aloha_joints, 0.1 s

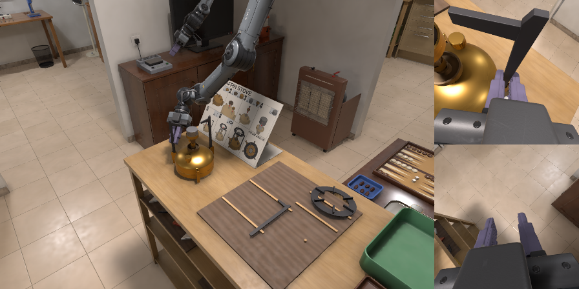R joints 18 68 -70 121 7 -55 82, 412 -302 313, 64 -6 -76, -9 -100 0, 36. L joints 22 14 -77 51 45 -73 91, 452 280 119, 36 68 -64, 89 -47 0, 11. Torso joints 786. Base. Camera 416 1341 854, -12 -80 -59, -99 16 -2
[0.379, 0.242, -1.342, 0.883, 0.779, -1.279, 1.583, 0.12, 0.306, 1.192, -1.214, 2.117, 0.114, -0.952, 1.424, 0.38, 0.786, 0.000, 0.000, 0.000]

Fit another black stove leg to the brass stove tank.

[0.377, 0.233, -1.337, 0.864, 0.771, -1.267, 1.590, 0.00, 0.306, 1.192, -1.215, 2.117, 0.115, -0.952, 1.423, 0.38, 0.786, 0.000, 0.000, 0.000]
